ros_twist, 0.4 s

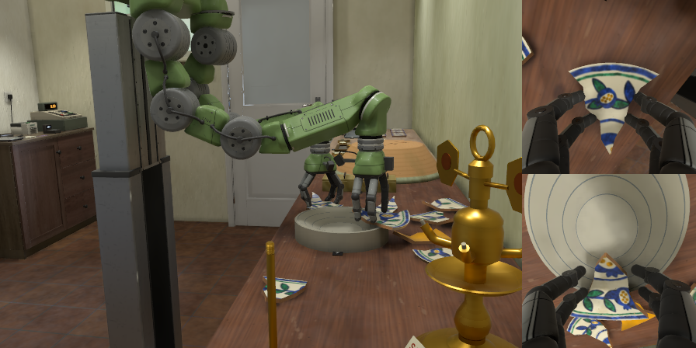R 558 -134 71, 1 -2 -100, 28 96 -2, 64, tips 19 -40 146, 18 40 146, -18 53 146, -18 -41 147. L 412 139 25, 0 0 -100, -91 -42 0, 67, tips 18 42 146, 18 -41 146, -18 -26 146, -18 32 146. Base. Camera 551 -1290 392, -21 96 -19, 98 21 -3

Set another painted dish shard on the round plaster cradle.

right_twist: {linear: {x: -0.033, y: -0.059, z: 0.081}, angular: {x: 0.00, y: 0.00, z: -0.21}}
right_gripper: {position: 0.064}
right_thumb: {thumb_x: 0.000, thumb_y: 0.000, thumb_z: 0.000}
right_index: {index_x: 0.000, index_y: 0.000, index_z: 0.000}
right_middle: {middle_x: 0.000, middle_y: -0.019, middle_z: -0.001}
right_ring: {ring_x: 0.000, ring_y: 0.000, ring_z: 0.000}
left_twist: {linear: {x: 0.009, y: -0.098, z: 0.149}, angular: {x: 0.00, y: 0.00, z: -0.41}}
left_gripper: {position: 0.052}
left_thumb: {thumb_x: 0.000, thumb_y: 0.000, thumb_z: 0.000}
left_index: {index_x: 0.000, index_y: 0.000, index_z: 0.000}
left_middle: {middle_x: 0.000, middle_y: 0.000, middle_z: 0.000}
left_ring: {ring_x: 0.000, ring_y: 0.000, ring_z: 0.000}
cmd_vel: {linear: {x: 0.000, y: 0.000}, angular: {z: 0.000}}
